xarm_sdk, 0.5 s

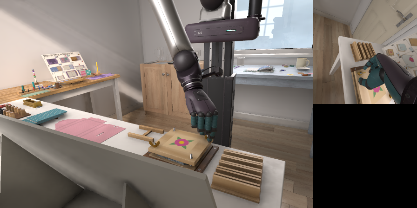R 451 72 54, 0 0 -100, 74 67 0, 17, tips 15 25 124, 15 69 126, 7 44 74, -10 41 66, -21 39 60. Base. Camera 974 199 331, -83 -46 -31, -46 88 -6
arm.set_servo_cartesian([451.3, 71.9, 54.2, 180.0, 0.3, 132.1])
arm.set_gripper_position(151)
arm.move_thumb(15.1, 24.5, 124.5)
arm.move_index(15.0, 69.4, 125.7)
arm.move_middle(6.6, 43.6, 73.7)
arm.move_ring(-9.8, 40.7, 65.8)
arm.move_little(-21.0, 38.7, 59.7)
base.move(0.0, 0.0, 0.0)

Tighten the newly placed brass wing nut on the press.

arm.set_servo_cartesian([445.5, 74.3, 53.7, 180.0, 0.2, 141.1])
arm.set_gripper_position(19)
arm.move_thumb(15.2, 34.2, 123.5)
arm.move_index(16.1, 57.8, 124.8)
arm.move_middle(6.6, 43.7, 73.8)
arm.move_ring(-9.8, 40.8, 65.4)
arm.move_little(-21.0, 38.8, 58.7)
base.move(0.0, 0.1, 0.0)
